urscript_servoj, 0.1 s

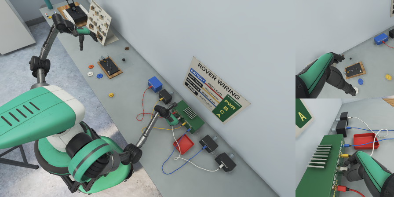R joints 36 12 -12 82 -22 -90 134, 635 -341 850, 69 -6 -72, -34 -90 -26, 0, tips 11 42 123, 15 63 127, 6 45 63, -10 43 56, -22 42 51. L joints 95 67 -41 100 78 -105 25, 475 359 1234, 0 0 -100, -100 0 0, 96, tips 15 12 123, 21 -106 124, 4 -106 125, -13 -107 122, -28 -104 102. Torso joints 248. Base. Camera 115 -448 1911, 40 32 -86, 66 -75 3
servoj([0.6324, 0.2153, -0.2082, 1.4265, -0.3927, -1.5726, 2.3332]) # right
rq_move(255) # right
set_thumb([0.011, 0.042, 0.123]) # right
set_index([0.015, 0.063, 0.127]) # right
set_middle([0.006, 0.045, 0.063]) # right
set_ring([-0.010, 0.043, 0.056]) # right
set_little([-0.022, 0.042, 0.051]) # right
servoj([1.6648, 1.1653, -0.7112, 1.7367, 1.3578, -1.8298, 0.4357]) # left
rq_move(0) # left
set_thumb([0.015, 0.012, 0.123]) # left
set_index([0.021, -0.106, 0.124]) # left
set_middle([0.004, -0.106, 0.125]) # left
set_ring([-0.013, -0.107, 0.122]) # left
set_little([-0.028, -0.104, 0.102]) # left
set_torso([0.248])
set_base([0.000, 0.000, 0.0000])

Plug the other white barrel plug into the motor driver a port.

servoj([0.6133, 0.2266, -0.1973, 1.4525, -0.3848, -1.5660, 2.3236]) # right
set_thumb([0.010, 0.042, 0.122]) # right
set_index([0.015, 0.064, 0.127]) # right
set_middle([0.006, 0.045, 0.062]) # right
set_ring([-0.010, 0.043, 0.055]) # right
set_little([-0.021, 0.042, 0.051]) # right
servoj([1.6663, 1.1647, -0.7109, 1.7390, 1.3579, -1.8318, 0.4379]) # left
set_base([0.000, 0.000, 0.0010])
